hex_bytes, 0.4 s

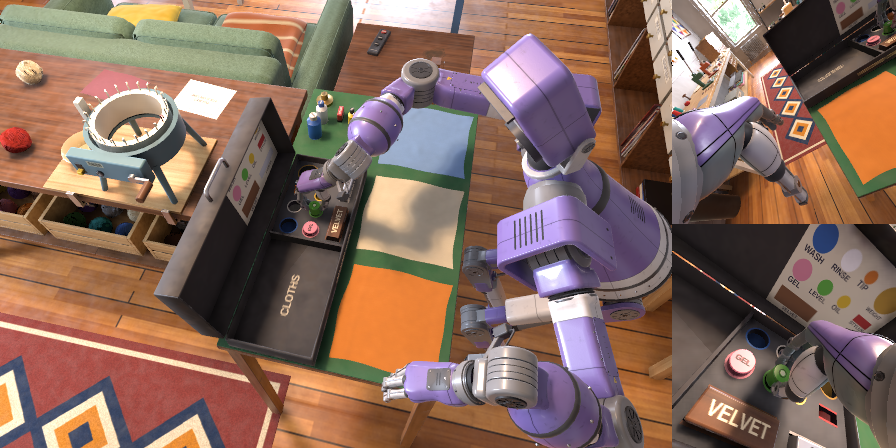R -102 1039 731, 1 100 0, -96 1 27, 23, tips 15 26 124, 25 64 126, 7 64 125, -10 43 56. L 117 888 218, 0 100 0, 98 0 -18, 96, tips 15 12 123, 21 -106 124, 4 -106 125, -13 -107 122. Base. Camera 1096, -4 84 54, 100 4 0

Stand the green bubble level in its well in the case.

7F27ED832800800800EA08008008008067F47F6800800800800800800800800800800800800000800800800800800800800800800800800800800800800
